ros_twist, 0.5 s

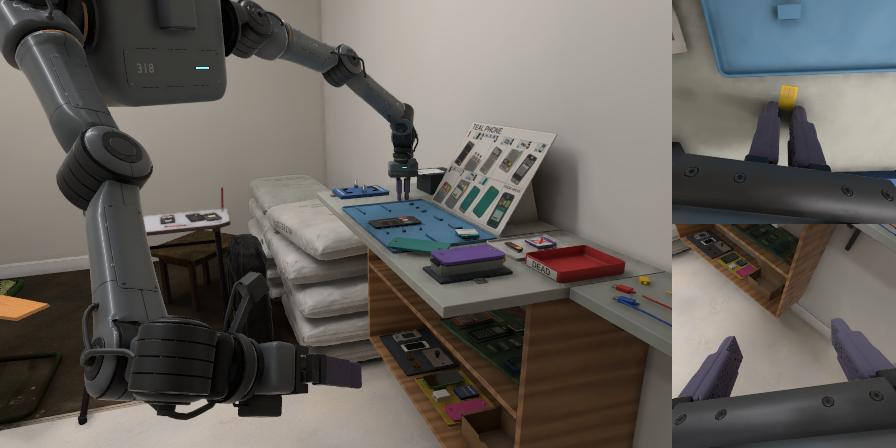R 592 -240 59, 14 84 -52, 92 8 37, 94. L 154 837 12, 0 1 -100, -80 -60 0, 15. Base. Camera 918 -653 412, -55 78 -28, 82 57 -3

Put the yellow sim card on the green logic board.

right_twist: {linear: {x: 0.000, y: 0.000, z: 0.000}, angular: {x: 0.00, y: 0.00, z: 0.00}}
right_gripper: {position: 0.094}
left_twist: {linear: {x: 0.002, y: -0.003, z: 0.010}, angular: {x: 0.24, y: 0.18, z: -0.01}}
left_gripper: {position: 0.013}
cmd_vel: {linear: {x: 0.000, y: 0.000}, angular: {z: 0.000}}
